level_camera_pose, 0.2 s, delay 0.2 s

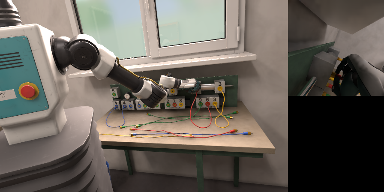R 296 336 1029, 54 82 20, 83 -50 -23, 0, tips 15 37 105, 18 59 109, 6 46 62, -10 44 56, -22 42 51. Base. Camera 478, -4 29 96, 99 14 0
R574584507554582520583450477000t500500500i500500500m500500500r500500500l500500500 B500500500

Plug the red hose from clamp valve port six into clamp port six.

R574584507554582520584450477000t506525480i507472477
